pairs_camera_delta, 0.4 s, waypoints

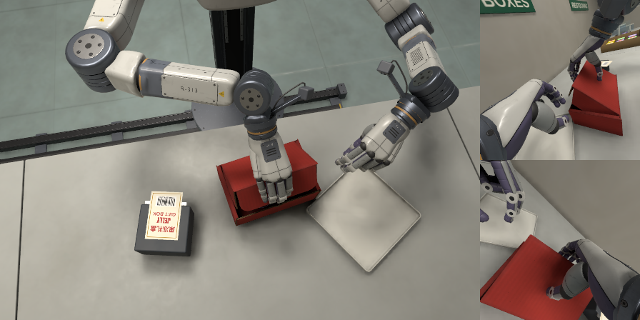R 80 38 787, 2 41 91, 33 86 -39, 73, tips 15 3 124, 21 91 125, 4 92 125, -13 91 121, -27 92 108. L 239 -4 784, -47 45 76, 48 -59 65, 24, tips 15 -27 124, 23 -66 125, 6 -67 125, -10 -40 66, -21 -39 59. Base. Camera 883, -1 -37 -93

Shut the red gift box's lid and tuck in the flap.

R: position x=+0 y=+4 z=+15 rotation rx=+3.5 ry=-1.4 rz=+0.5 grip=-2 thumb thumb_x=+0 thumb_y=+0 thumb_z=+0 index index_x=+0 index_y=-2 index_z=+0 middle middle_x=+0 middle_y=-3 middle_z=+0 ring ring_x=+0 ring_y=+0 ring_z=+0 little little_x=+0 little_y=+0 little_z=+0 | L: position x=+12 y=-37 z=-7 rotation rx=-16.0 ry=+4.7 rz=+2.6 thumb thumb_x=+0 thumb_y=+0 thumb_z=+0 index index_x=+0 index_y=+0 index_z=+0 middle middle_x=+0 middle_y=+0 middle_z=+0 ring ring_x=+0 ring_y=+0 ring_z=-1 little little_x=+0 little_y=+0 little_z=-1
